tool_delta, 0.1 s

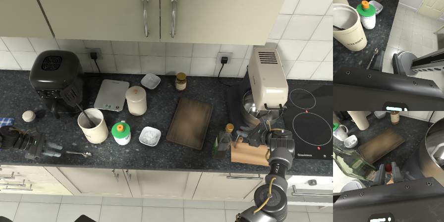R 372 1048 580, -56 61 55, 70 0 71, 20. L -462 1036 464, 74 67 3, 4 0 -100, 24. Base. Camera 1223, 1 84 55, 100 -2 0

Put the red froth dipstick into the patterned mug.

R536500477500500500480 L500500500 B500500500
